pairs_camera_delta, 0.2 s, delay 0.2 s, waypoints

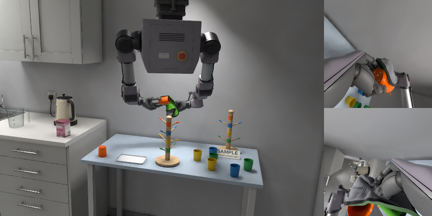R 43 -30 2131, -91 -3 -41, -40 25 88, 1, tips 16 33 125, 21 51 126, 5 48 126, -12 43 55, -28 40 51. L -8 -50 2090, 98 -12 -18, -22 -47 -86, 42, tips 15 -17 125, 23 -74 126, 5 -74 126, -12 -43 56, -28 -40 51. Base. Camera 1568, 3 -98 -22

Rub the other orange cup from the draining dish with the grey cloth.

R: position x=-3 y=+27 z=-34 rotation rx=-44.0 ry=+5.1 rz=+7.2 grip=-1 thumb thumb_x=+1 thumb_y=+22 thumb_z=-8 index index_x=-1 index_y=-13 index_z=-5 middle middle_x=+0 middle_y=-11 middle_z=-6 ring ring_x=+0 ring_y=-1 ring_z=+1 little little_x=+0 little_y=+0 little_z=+0 | L: position x=+0 y=+1 z=+0 rotation rx=+15.3 ry=-2.5 rz=-2.6 grip=-15 thumb thumb_x=+3 thumb_y=-33 thumb_z=-9 index index_x=-1 index_y=+17 index_z=-4 middle middle_x=+0 middle_y=+16 middle_z=-6 ring ring_x=+0 ring_y=+1 ring_z=+0 little little_x=+0 little_y=+0 little_z=+0 | base forward=+0 left=+0 turn_left=+0.0
